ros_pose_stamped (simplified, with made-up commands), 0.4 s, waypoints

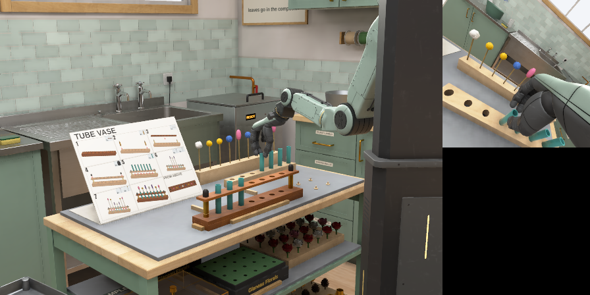R 650 329 118, 5 5 -100, 77 64 7, 19, tips 20 37 148, 31 75 150, 8 74 150, -13 48 80. Base. Camera -1382 484 592, 98 0 -22, 0 -100 -1
pose: {position: {x: 0.6502, y: 0.3294, z: 0.1178}, orientation: {x: 0.424, y: 0.905, z: 0.032, w: 0.014}}
gripper: {position: 0.0189}
thumb: {thumb_x: 0.0196, thumb_y: 0.0368, thumb_z: 0.1485}
index: {index_x: 0.0306, index_y: 0.0751, index_z: 0.1498}
middle: {middle_x: 0.0081, middle_y: 0.0744, middle_z: 0.1500}
ring: {ring_x: -0.0133, ring_y: 0.0480, ring_z: 0.0797}
base: {forward: 0.0000, left: 0.0000, turn_left: 0.000}

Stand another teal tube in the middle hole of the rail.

pose: {position: {x: 0.6508, y: 0.3291, z: 0.1086}, orientation: {x: 0.424, y: 0.905, z: 0.033, w: 0.014}}
gripper: {position: 0.0068}
thumb: {thumb_x: 0.0197, thumb_y: 0.0429, thumb_z: 0.1485}
index: {index_x: 0.0307, index_y: 0.0678, index_z: 0.1498}
middle: {middle_x: 0.0082, middle_y: 0.0664, middle_z: 0.1501}
base: {forward: -0.0001, left: 0.0000, turn_left: 0.000}
